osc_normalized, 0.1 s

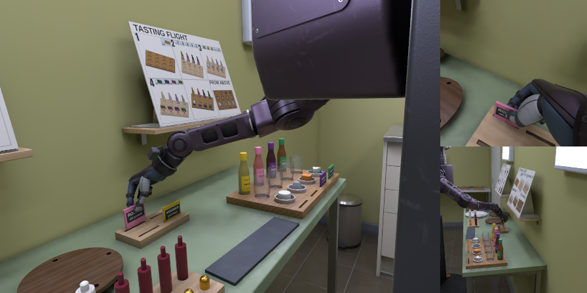R 538 140 917, -19 38 -91, 89 45 0, 0, tips 13 33 104, 19 45 106, 6 45 105, -8 33 49, -17 33 44. Base. Camera -141 263 1178, 86 -47 -18, -49 -87 -4

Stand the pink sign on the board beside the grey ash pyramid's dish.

[-0.013, -0.089, 0.079, -0.006, -0.009, -0.001, 1.00, 0.000, 0.000, 0.000, 0.000, 0.000, 0.000, 0.000, 0.000, 0.000, 0.001, 0.002, -0.006, 0.000, 0.000, 0.000, 0.000, 0.000, 0.000]
